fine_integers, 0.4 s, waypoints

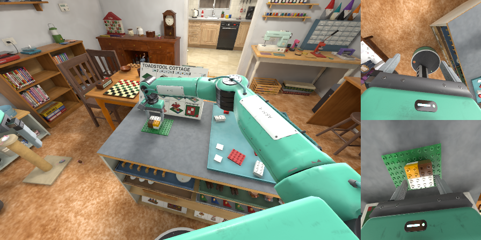R 718 1 48, 0 0 -100, 43 90 0, 75. L 416 380 265, -1 0 -100, 39 -92 0, 110. Base. Camera 137 -16 561, 71 -16 -68, -22 -98 0
71778,128,4770,6922,30638,-61,7451,41634,37991,26455,-30769,-6224,87,11000,0,0,0

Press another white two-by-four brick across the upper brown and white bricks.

70469,-1159,8533,6916,30631,-29,7451,41617,37995,26426,-30762,-6221,88,11000,-4,-6,-2
